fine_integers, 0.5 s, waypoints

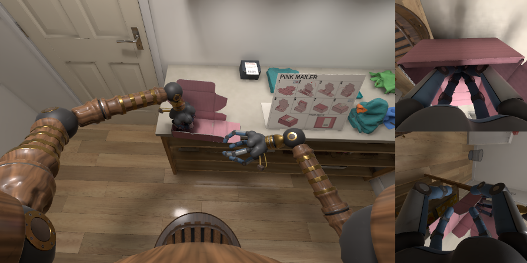R 491 -155 890, 10 81 -57, 73 33 60, 66, tips 0 -43 179, 43 0 179, 0 43 179, -43 0 179. L 662 53 841, 5 -17 -98, 80 60 -7, 0, tips 0 10 178, 7 -2 178, -3 -10 179, -10 1 179. Base. Head 0 58. Camera 102 -1 1679, 53 0 -85, 0 -100 0
49098,-15528,88982,-10868,-23206,-12693,6623,0,-4287,17859,4336,17,17932,13,4296,17876,-4269,22,17894,66215,5337,84115,13334,27013,-2051,25,0,956,17757,735,-204,17796,-313,-1028,17931,-1041,108,17939,0,0,0,-9,10115

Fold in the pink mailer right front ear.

50395,-13146,88647,-10873,-23212,-12674,6621,0,-4308,17864,4405,95,17942,23,4287,17881,-4257,29,17899,66166,5198,83158,13347,27029,-2121,0,0,-1098,16416,-2467,-10,15494,-12,2473,15430,2462,4,15438,5,-3,0,-5,10116
